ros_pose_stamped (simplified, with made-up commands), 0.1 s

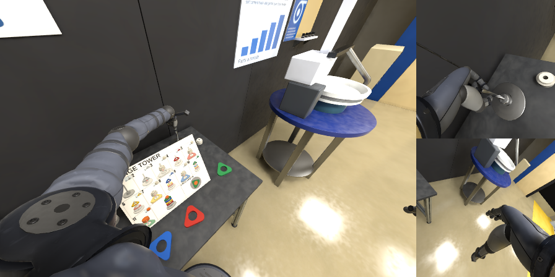R 423 -318 386, 0 0 -100, 100 0 0, 96, tips 15 -12 123, 21 106 124, 4 106 125, -13 107 122, -28 104 102. L 656 608 152, 0 0 -100, -74 -67 0, 6, tips 15 -31 123, 16 -61 124, 6 -44 73, -10 -40 65, -21 -39 59. Base. Head 30 42. Camera 123 42 736, 64 37 -67, 50 -87 0
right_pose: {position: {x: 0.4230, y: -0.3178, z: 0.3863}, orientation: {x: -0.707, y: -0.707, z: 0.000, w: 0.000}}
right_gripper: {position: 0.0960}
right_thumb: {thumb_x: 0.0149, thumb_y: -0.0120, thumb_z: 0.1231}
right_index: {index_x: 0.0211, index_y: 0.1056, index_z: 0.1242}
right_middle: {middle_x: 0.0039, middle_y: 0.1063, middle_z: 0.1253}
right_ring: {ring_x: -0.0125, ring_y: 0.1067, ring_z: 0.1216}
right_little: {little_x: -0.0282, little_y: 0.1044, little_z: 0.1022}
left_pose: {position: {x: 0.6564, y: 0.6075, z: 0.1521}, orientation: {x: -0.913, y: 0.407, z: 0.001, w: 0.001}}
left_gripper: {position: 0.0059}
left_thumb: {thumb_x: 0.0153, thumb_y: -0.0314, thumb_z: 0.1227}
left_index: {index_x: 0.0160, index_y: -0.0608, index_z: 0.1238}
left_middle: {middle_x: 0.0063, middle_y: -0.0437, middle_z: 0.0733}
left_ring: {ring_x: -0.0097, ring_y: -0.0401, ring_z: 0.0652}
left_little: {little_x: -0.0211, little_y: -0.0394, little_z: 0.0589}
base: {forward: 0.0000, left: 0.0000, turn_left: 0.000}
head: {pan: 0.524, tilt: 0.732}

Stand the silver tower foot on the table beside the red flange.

left_pose: {position: {x: 0.6564, y: 0.6073, z: 0.1522}, orientation: {x: -0.913, y: 0.407, z: 0.001, w: 0.001}}
left_gripper: {position: 0.0000}
left_thumb: {thumb_x: 0.0158, thumb_y: -0.0326, thumb_z: 0.1230}
left_index: {index_x: 0.0159, index_y: -0.0604, index_z: 0.1241}
left_middle: {middle_x: 0.0063, middle_y: -0.0438, middle_z: 0.0733}
left_ring: {ring_x: -0.0098, ring_y: -0.0401, ring_z: 0.0646}
left_little: {little_x: -0.0210, little_y: -0.0389, little_z: 0.0583}
